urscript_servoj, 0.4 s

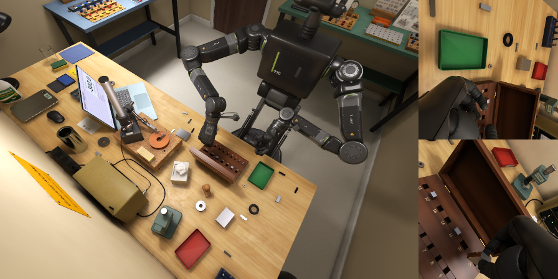R joints 74 41 -85 104 53 -69 45, 487 -137 869, -14 -13 -98, 92 35 -17, 0, tips 15 38 124, 16 57 125, 7 45 63, -11 43 56, -22 42 51. L joints 60 37 -103 134 -9 -88 -126, 401 59 914, 83 -55 -3, -27 -46 85, 13, tips 17 -27 106, 18 -66 108, 7 -43 74, -10 -40 66, -21 -39 59. Torso joints 303. Base. Camera 926 139 1712, -45 -29 -84, -59 80 4
servoj([1.2903, 0.7120, -1.4877, 1.8146, 0.9305, -1.2117, 0.7891]) # right
rq_move(255) # right
set_thumb([0.015, 0.038, 0.124]) # right
set_index([0.016, 0.057, 0.125]) # right
set_middle([0.007, 0.045, 0.063]) # right
set_ring([-0.011, 0.043, 0.056]) # right
set_little([-0.022, 0.042, 0.051]) # right
servoj([1.0415, 0.6477, -1.7984, 2.3432, -0.1561, -1.5443, -2.1944]) # left
rq_move(221) # left
set_thumb([0.017, -0.027, 0.106]) # left
set_index([0.018, -0.066, 0.108]) # left
set_middle([0.007, -0.043, 0.074]) # left
set_ring([-0.010, -0.040, 0.066]) # left
set_little([-0.021, -0.039, 0.059]) # left
set_torso([0.303])
set_base([0.000, 0.000, 0.0000])

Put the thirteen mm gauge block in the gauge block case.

servoj([1.2408, 0.6304, -1.4973, 1.7172, 0.8008, -1.3464, 1.0619]) # right
set_thumb([0.016, 0.047, 0.121]) # right
set_index([0.018, 0.047, 0.122]) # right
set_ring([-0.011, 0.043, 0.055]) # right
set_little([-0.021, 0.041, 0.052]) # right
servoj([0.9952, 0.6311, -1.6282, 2.3253, 0.0892, -1.6540, -2.0459]) # left
set_thumb([0.017, -0.026, 0.106]) # left
set_index([0.018, -0.066, 0.107]) # left
set_ring([-0.010, -0.040, 0.065]) # left
set_little([-0.021, -0.040, 0.059]) # left
set_base([0.000, 0.000, -0.0003])
